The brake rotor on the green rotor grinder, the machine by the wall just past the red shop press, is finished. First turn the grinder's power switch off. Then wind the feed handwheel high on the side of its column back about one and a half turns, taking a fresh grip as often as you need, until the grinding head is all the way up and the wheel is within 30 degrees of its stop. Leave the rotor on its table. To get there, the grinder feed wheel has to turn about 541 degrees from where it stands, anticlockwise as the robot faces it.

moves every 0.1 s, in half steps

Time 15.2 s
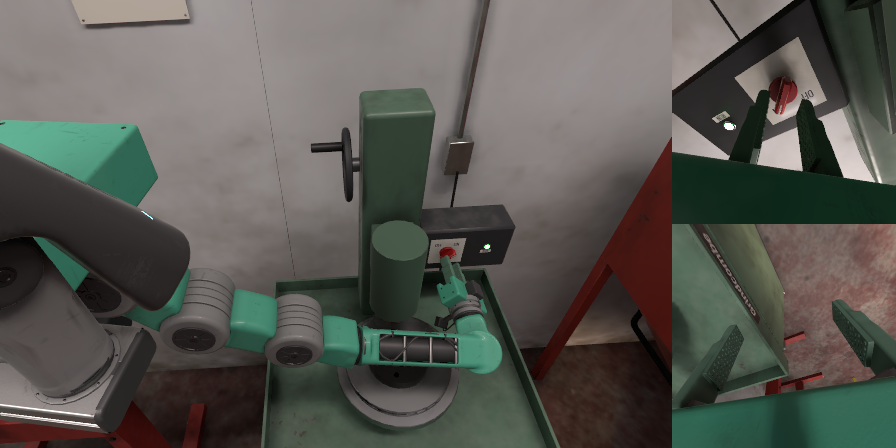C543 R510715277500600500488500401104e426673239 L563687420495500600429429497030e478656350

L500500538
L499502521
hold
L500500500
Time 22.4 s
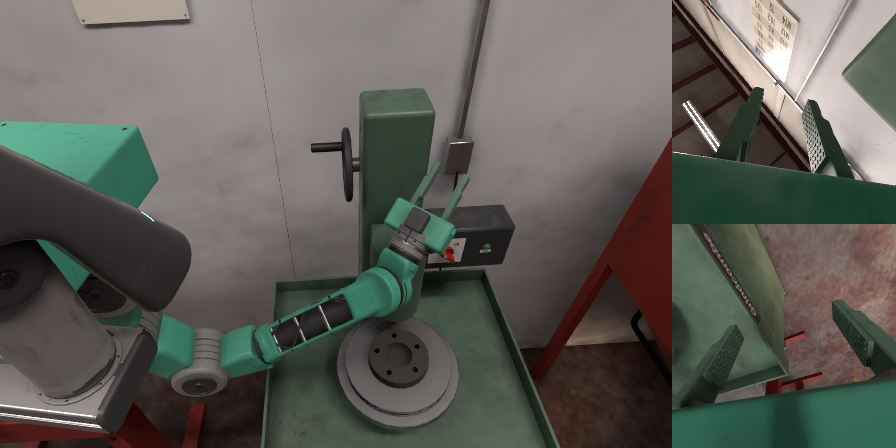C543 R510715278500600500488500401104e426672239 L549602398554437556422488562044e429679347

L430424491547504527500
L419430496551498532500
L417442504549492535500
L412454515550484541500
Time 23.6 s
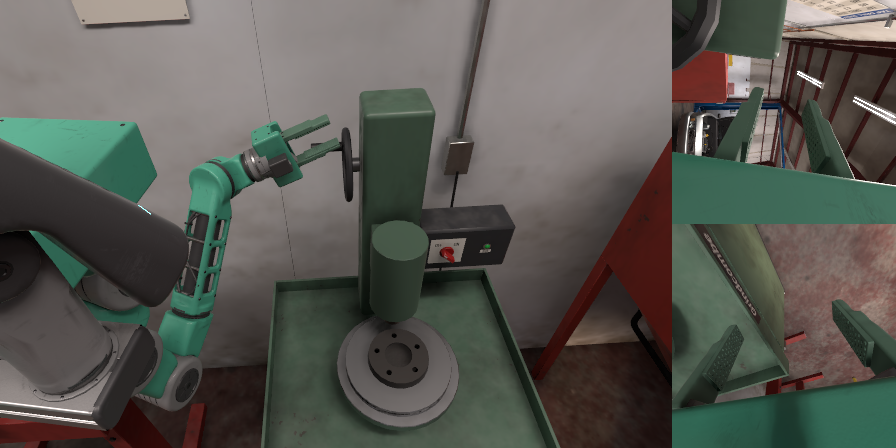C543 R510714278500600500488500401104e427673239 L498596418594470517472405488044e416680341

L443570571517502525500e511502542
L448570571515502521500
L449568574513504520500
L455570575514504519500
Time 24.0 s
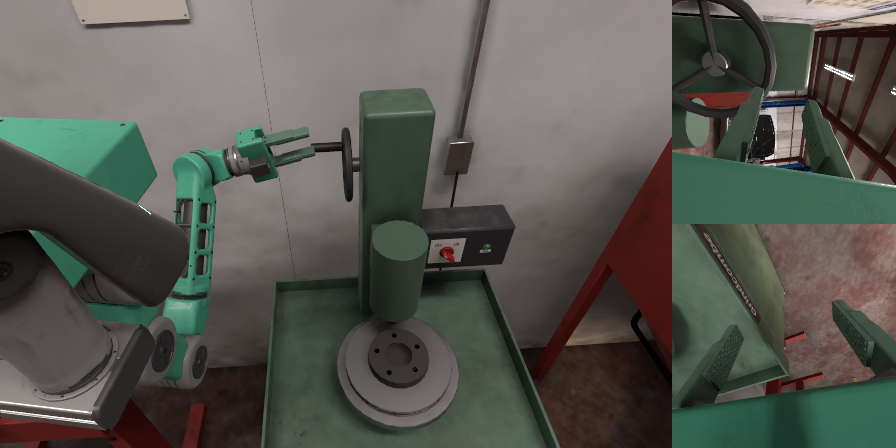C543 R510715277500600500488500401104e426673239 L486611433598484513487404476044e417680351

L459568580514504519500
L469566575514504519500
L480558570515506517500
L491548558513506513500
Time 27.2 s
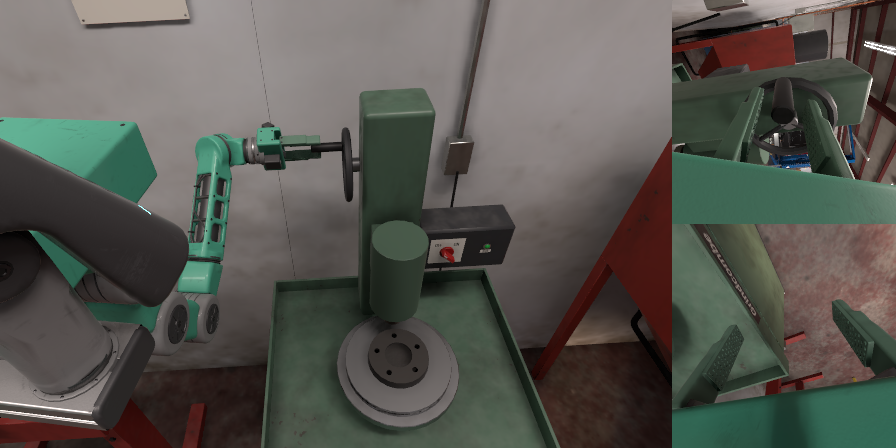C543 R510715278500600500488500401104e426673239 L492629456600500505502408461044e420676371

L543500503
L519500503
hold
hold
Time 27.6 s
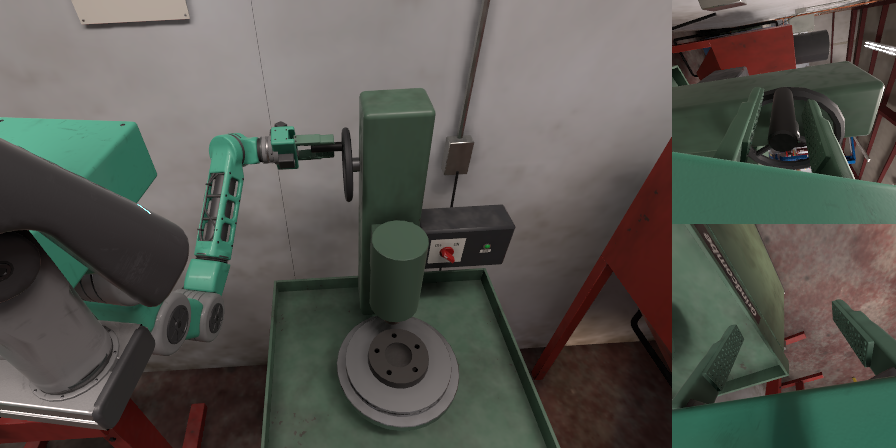C543 R510715278500600500488500401104e426673239 L498629456600500505502408461044e421676372

hold
L500500500
hold
hold
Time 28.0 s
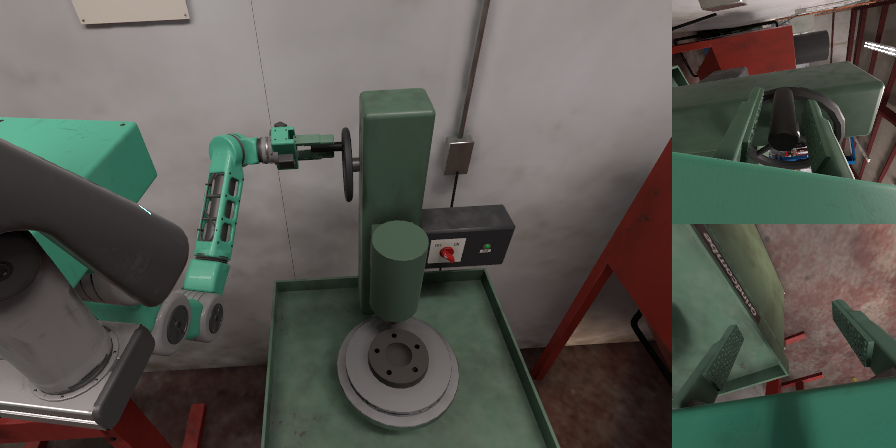C543 R510715278500600500488500401104e427673239 L498629456600500505502408461044e421676372

hold
L500500500500500500460
L500500500500500500460
L500500500500500500460
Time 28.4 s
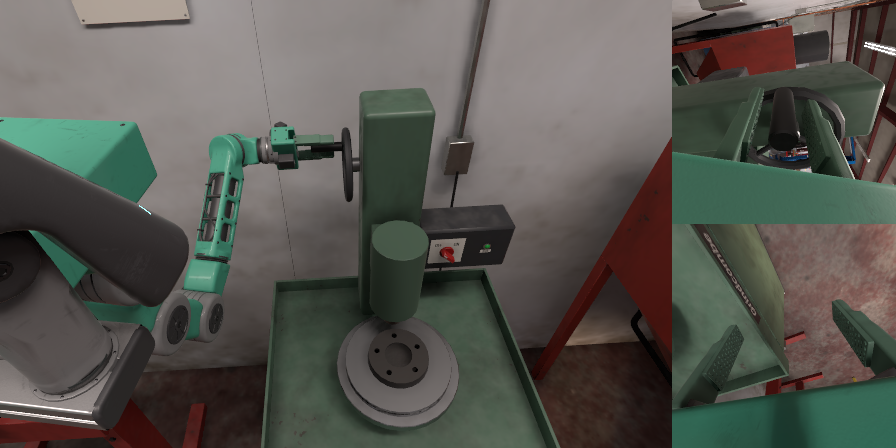C543 R510715278500600500488500401104e427673239 L498629456600500505502408461044e421676372

hold
hold
L500500500500500500464
hold
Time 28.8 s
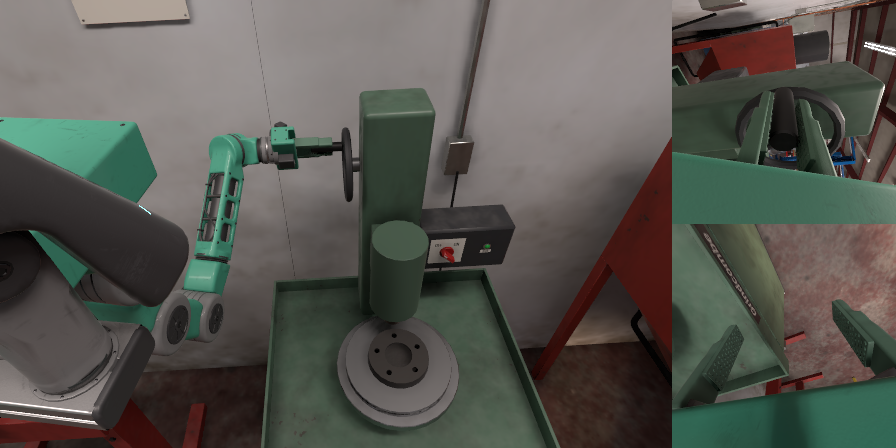C543 R510715278500600500488500401104e427673239 L498629456600500505502408461023e421676372

hold
hold
hold
L500500500498500499500
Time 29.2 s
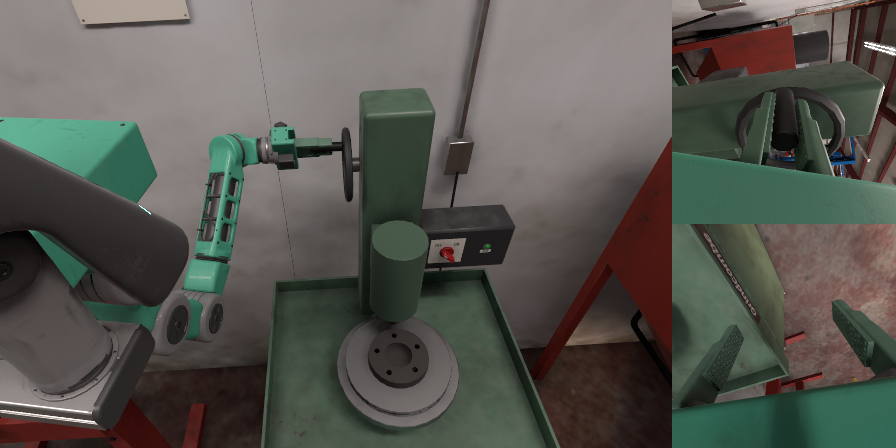C543 R510715278500600500488500401104e427673239 L498629456600500505502408460020e421676372

L501510498484500499500
L499524497462500497500
L501542491435500494500
L502554482414500493500
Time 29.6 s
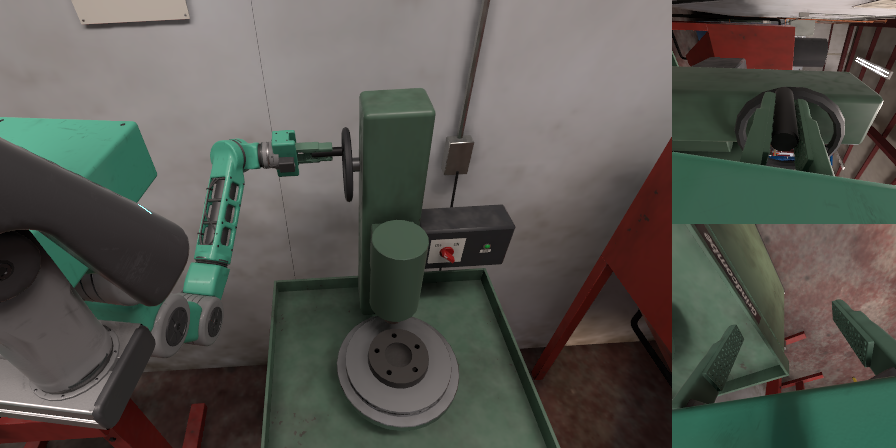C543 R510715278500600500488500401104e427673239 L498634456600500505501401485020e421677369

L502554471404500494500
L502552459401500492500
L503542450401500492500
L503532443403500493500
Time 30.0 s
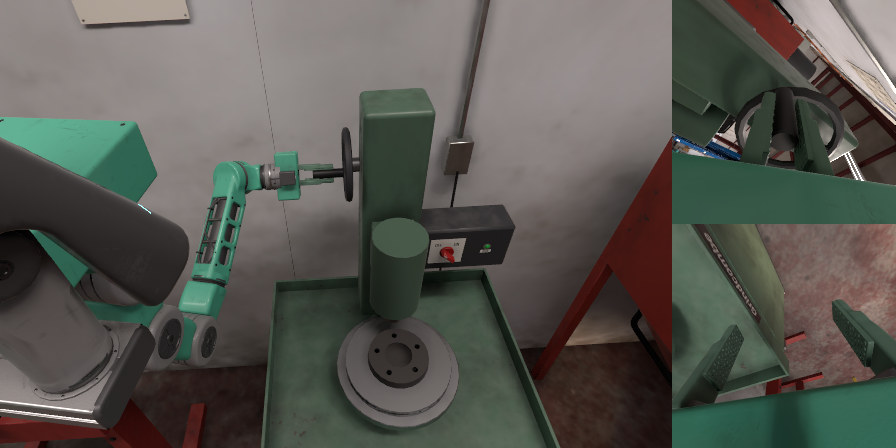C543 R510715278500600500488500401104e427673239 L498645449600500505497415553020e419680359

L505520437401500492500
L506510435401500492500
L506496435403500493500
L505484437403500493500
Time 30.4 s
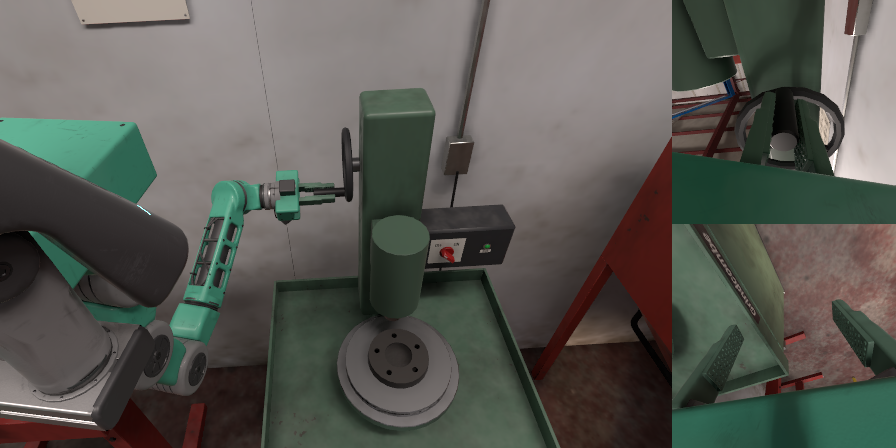C543 R510715277500600500488500401104e427673239 L499649437600500505495464593020e417680345

L503472438401500492500
L504462446404500491500
L503452454404500491500
L503444462404500491500
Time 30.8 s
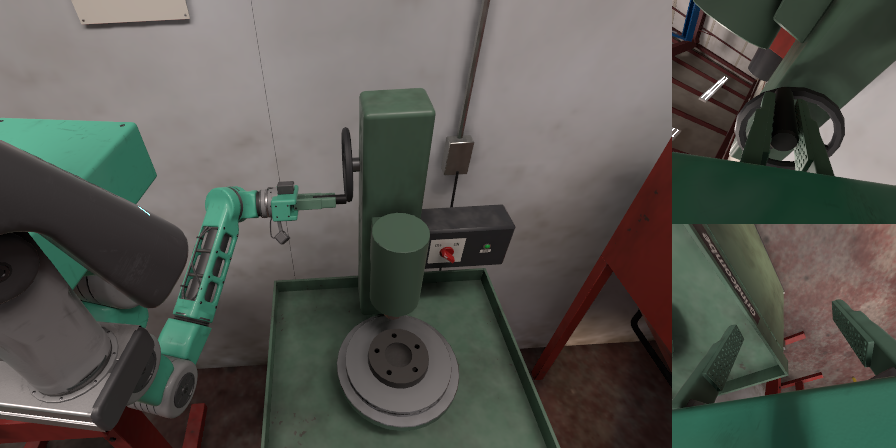C543 R510715277500600500488500401104e427673239 L500643423600501505495544590020e415678336

L503438473405500492500
L502434482405500492500
L500432496403500493500
L498432506403500493500
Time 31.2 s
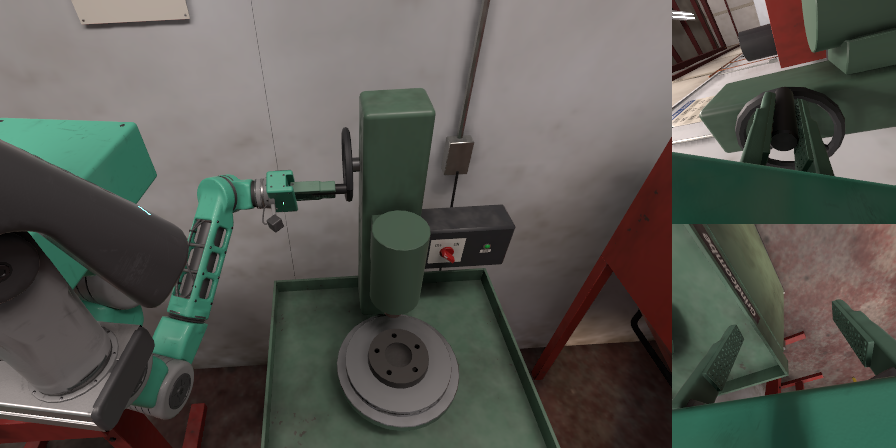C543 R510715277500600500488500401104e427673239 L500630418600500505498593538020e414675336

L498436518405500492500
L498440529407500493500
L497446538404500494500
L496454547404500494500
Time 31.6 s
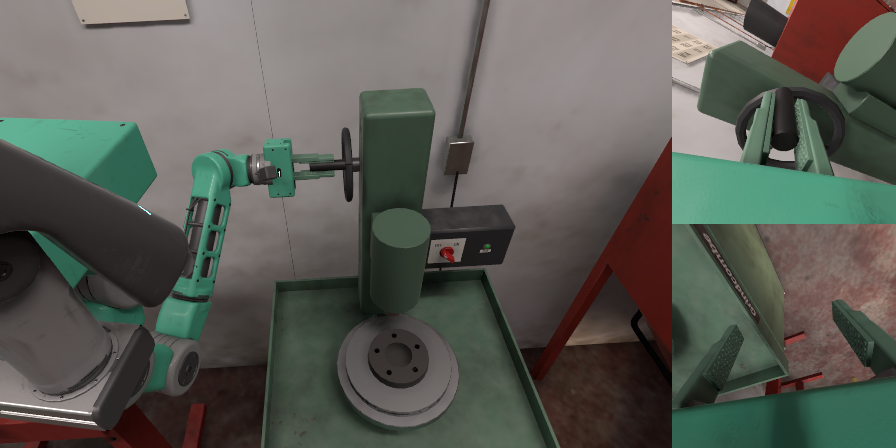C543 R510715277500600500488500401104e426673239 L500617423600500505502594467020e417671345

L495462556404500494500
L496472559407500493500
Re500502500 L496484554421500495500e507472542
L497492543441500496500
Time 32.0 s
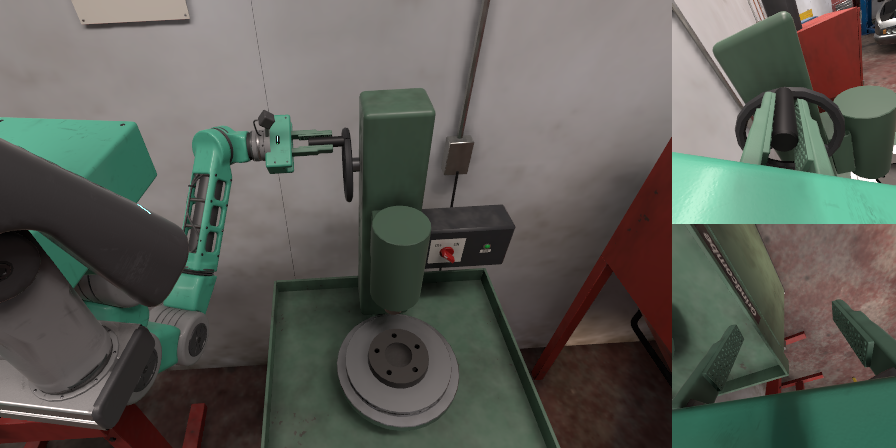C543 R510715278500600500488500401104e427673239 L499611434600500505504553415020e419666355

L497498527466500498500
L499500513
L498500506497500501500
L500500504
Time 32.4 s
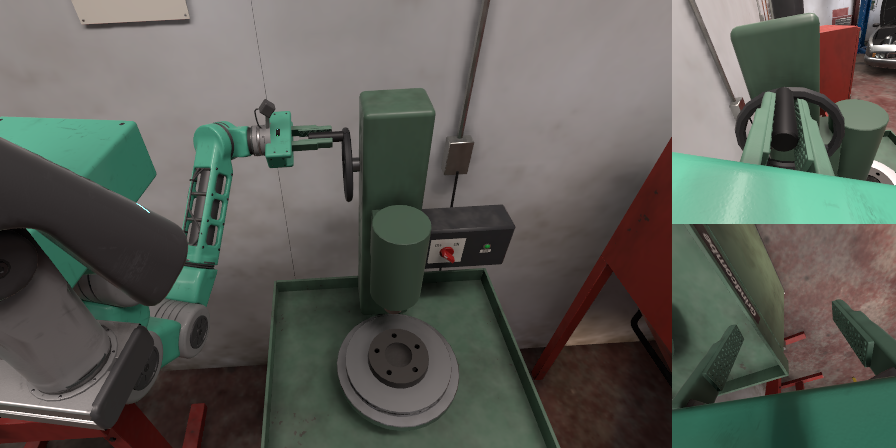C543 R510715277500600500488500401104e427673239 L499611437600500505505539408020e420664357

hold
L500500504502500501520
hold
hold
hold
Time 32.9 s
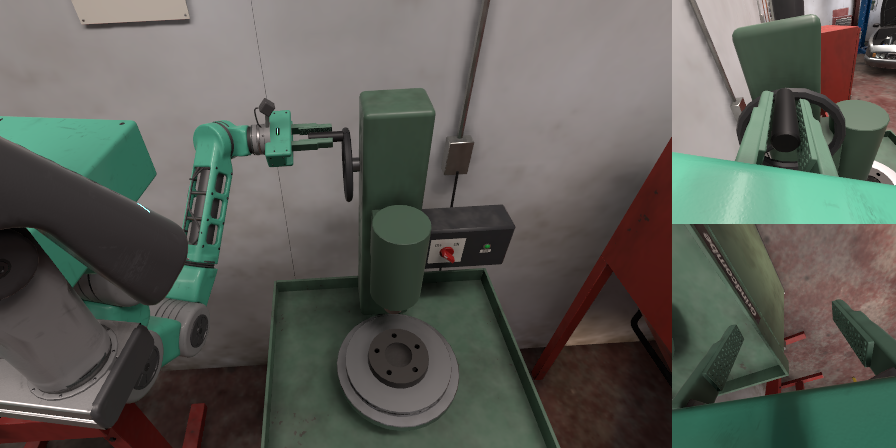C543 R510715278500600500488500401104e427673239 L499610437600500505505540408025e420664358

hold
L500504500500500500500
L500502500
L501500498511500502500
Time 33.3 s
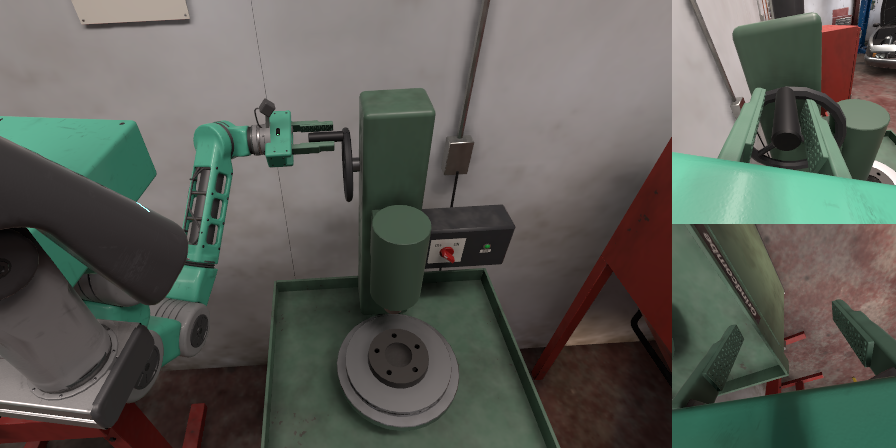C543 R510715278500600500488500401104e427673239 L499611437600500505505540409040e420664358

L500500496525500502500
L500500496554500504500
L499500497584500506500
L500500500600500506500
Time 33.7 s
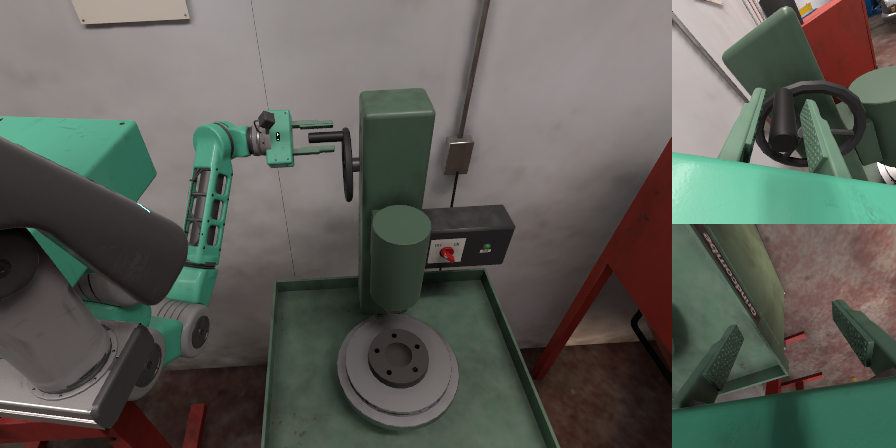C543 R510715278500600500488500401104e427673239 L499611437600500505503577437040e420666358

L500502500604500507500
L500500500604500507500
L500500500602500507500
L500500500602500507500
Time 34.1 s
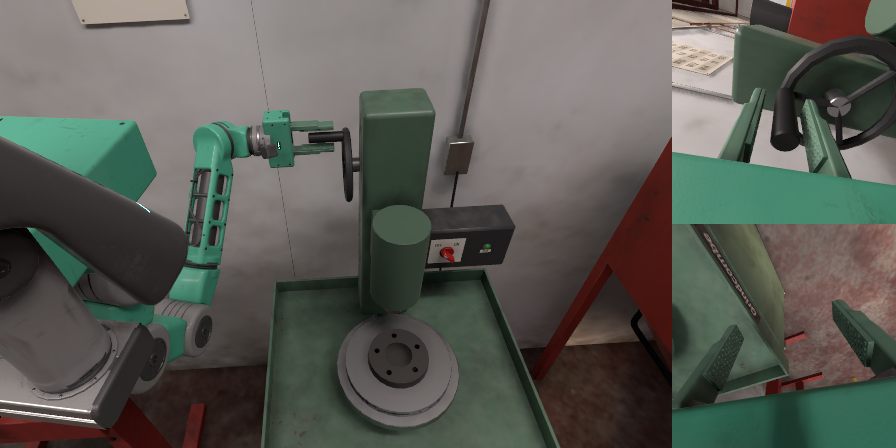C543 R510715278500600500488500401104e427673239 L499611437600500505500600499040e420668360

L500500500604500507500
L500500500604500507500
L500500500602500507500
L500500500604500507500
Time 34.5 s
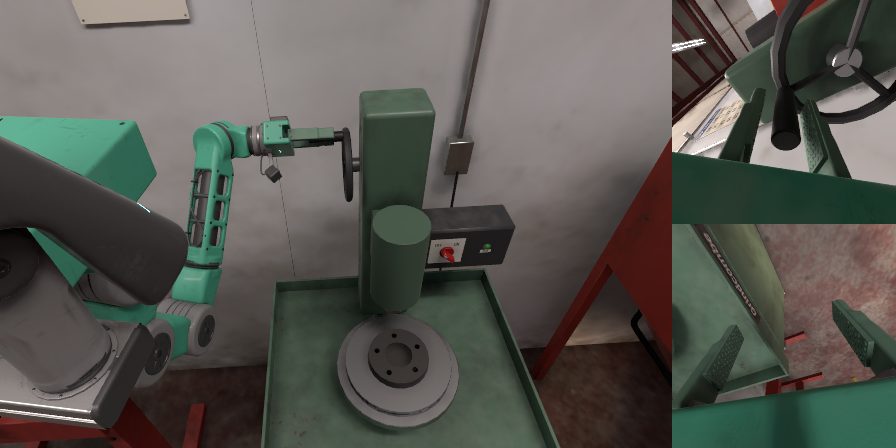C543 R510715278500600500488500401104e427673239 L499611437600500505496565575040e420671362

L500500500604500507500
L500500500604500507500
L500498500602500507500
L502500501602500507500
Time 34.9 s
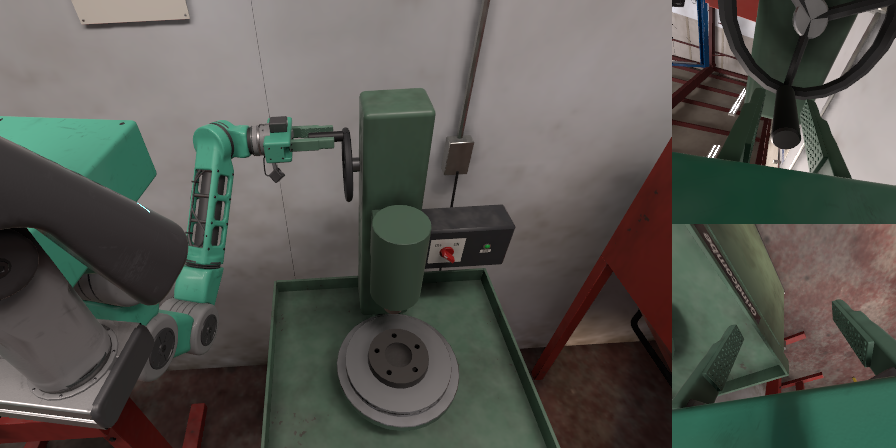C543 R510715278500600500488500401104e427673239 L499611437600500505495503600040e421672363

L500500500603500506500
L500500500604500507500
L500500500604500507500
L500500500604500507500
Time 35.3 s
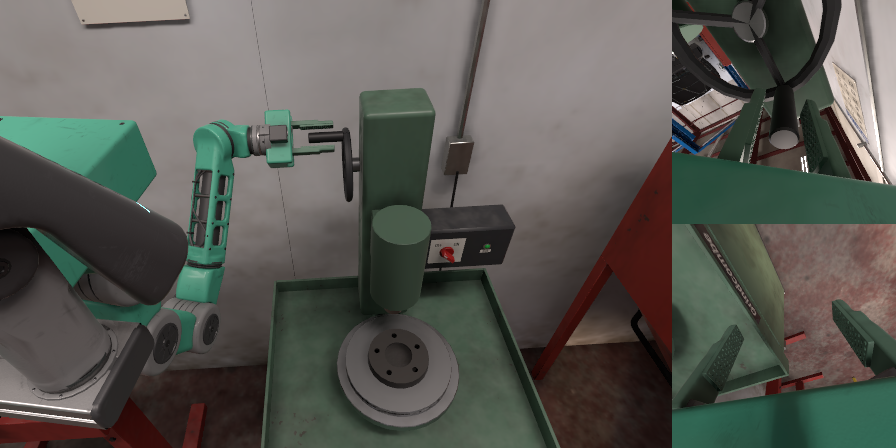C543 R510715278500600500488500401104e427673239 L499611437600500505496433574040e421674365

L500500500604500507500
L500500500604498507500
L500500500603500506500
L500500500602500507500
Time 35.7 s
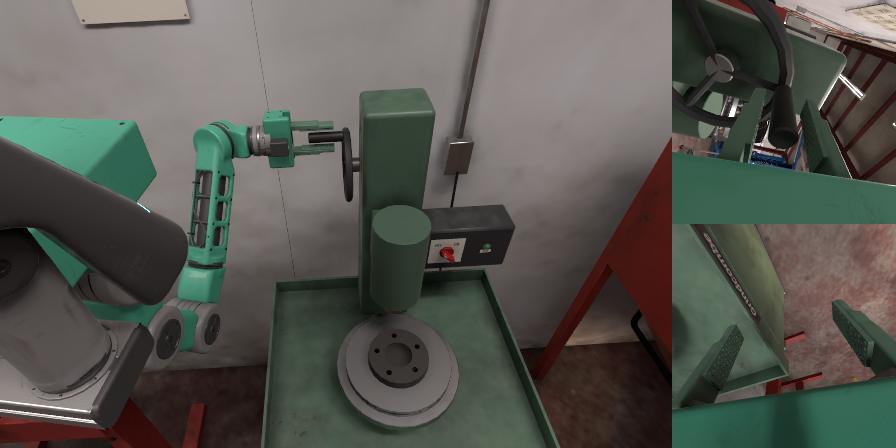C543 R510715278500600500488500401104e427673239 L499611437600500505500400497040e421675366

L500500500602500507500
L500500500571500504500
L500500500528500501500
L500500500
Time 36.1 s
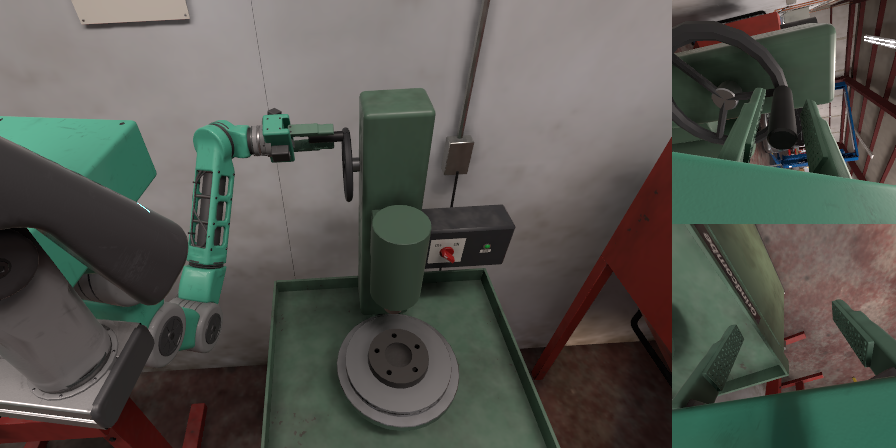C543 R510715278500600500488500401104e427673239 L499611437600500505502410457040e421676366

hold
L500500500497500501460
hold
L500500500500500500500
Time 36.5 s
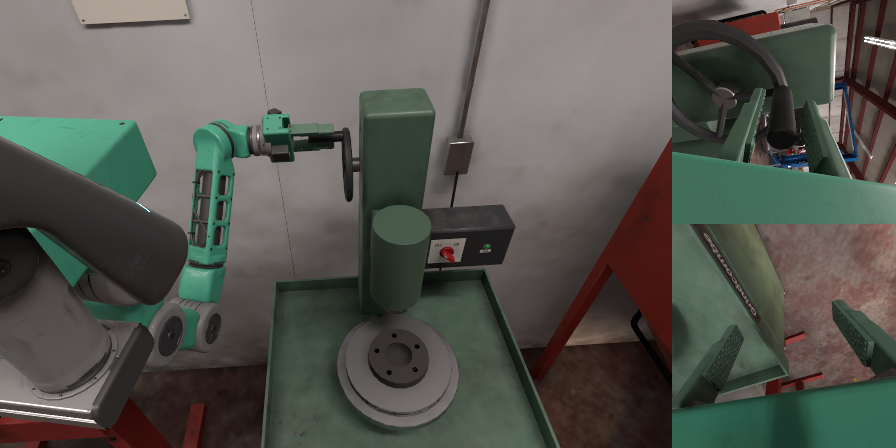C543 R510715278500600500488500401104e427673239 L499611437600500505502409458040e421676366

hold
hold
hold
hold
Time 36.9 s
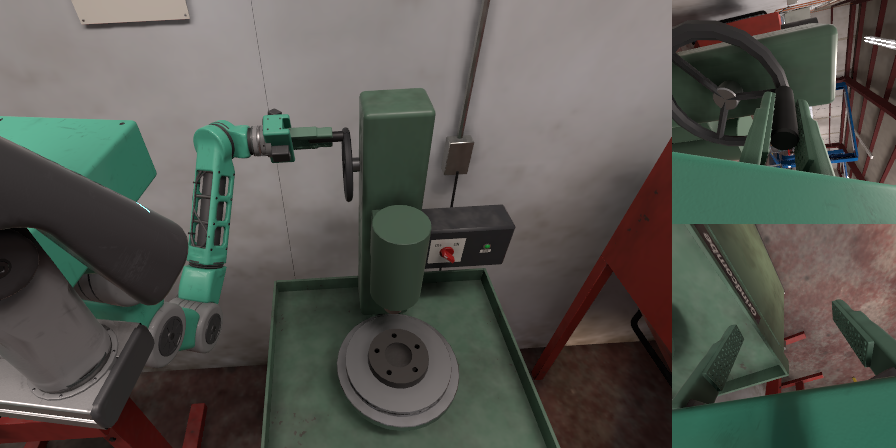C543 R510715278500600500488500401104e427673239 L499611437600500505502409458020e421676366

hold
hold
hold
hold
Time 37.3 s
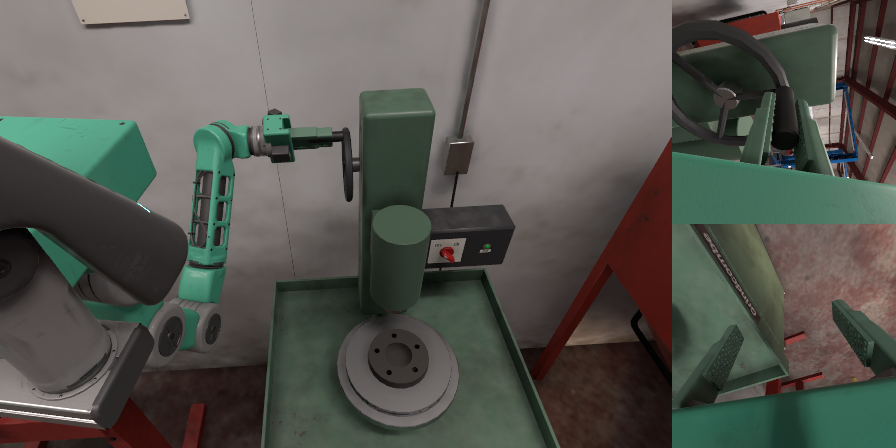C543 R510715278500600500488500401104e427673239 L499611437600500505502409458020e421676366

L498498511484500499500
L497498524462500497500
L497506543435500494500
L496514554414500493500
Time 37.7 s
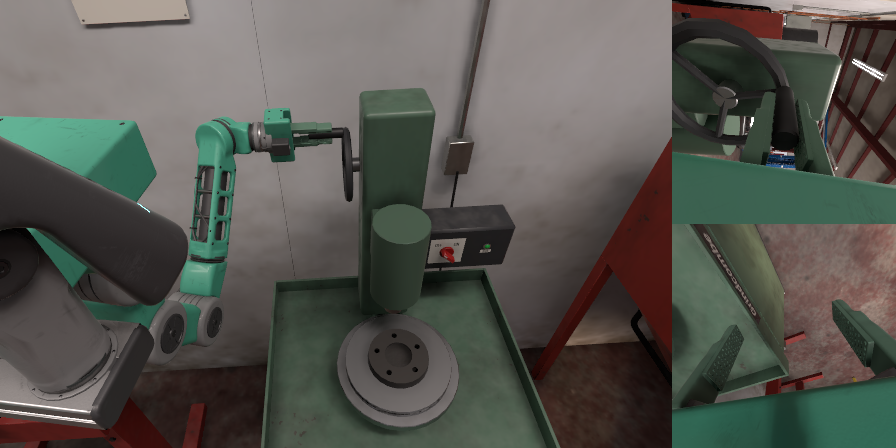C543 R510715277500600500488500401104e427673239 L499612441600500505501402482020e422675369

L496526559404500494500
L496536554403500493500
L496546547400500494500
L497552538400500494500
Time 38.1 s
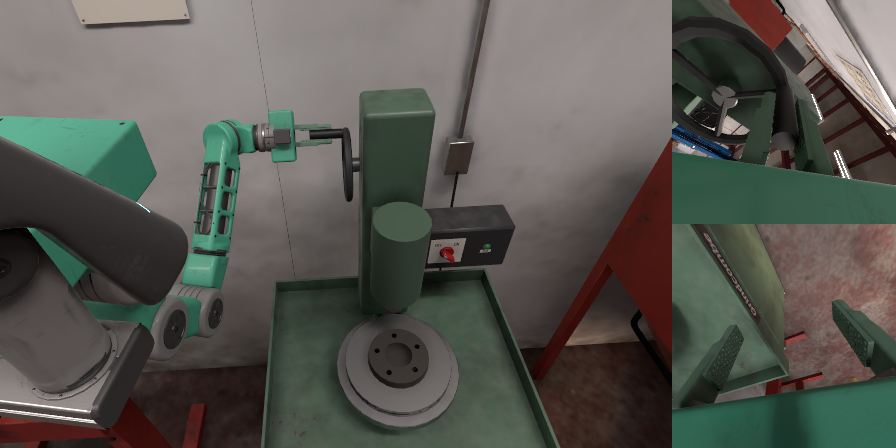C543 R510715278500600500488500401104e427673239 L498620453600500505497419559020e422673373

L497560527400500494500
L498564518400500494500
L500566504402500495500
L500564493403500493500
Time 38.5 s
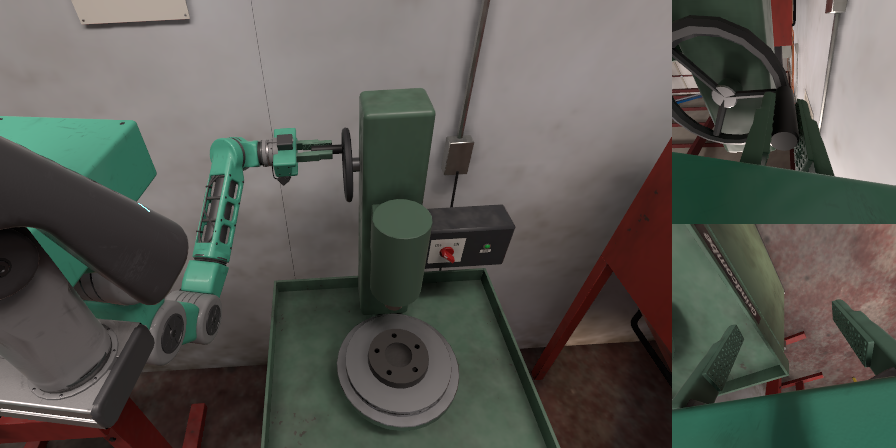C543 R510715278500600500488500401104e427673239 L498633456600500505495480598020e421674370

L501562479403500493500
L503556469403500493500
L502550459402500495500
L503542450402502495500
